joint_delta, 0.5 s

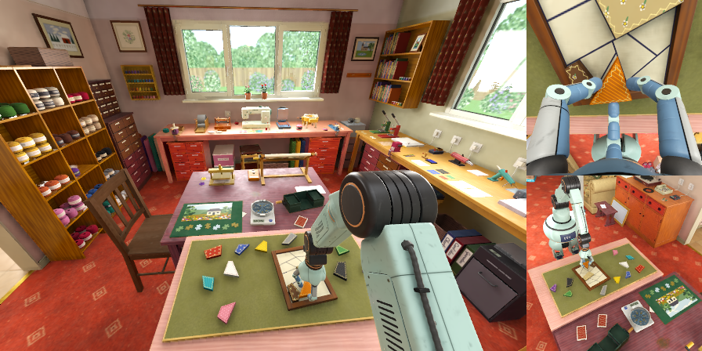R joints 2 40 110 1 25 120, 464 -13 59, 1 0 -100, -54 -84 -1, 39, tips 0 -28 147, 24 14 147, -24 13 147. Torso joints 317. Base. Head -6 30. Camera 59 201 794, 86 -9 -50, -10 -99 0

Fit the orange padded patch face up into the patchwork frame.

R503517502514481485485t500503499i496498499m504497499
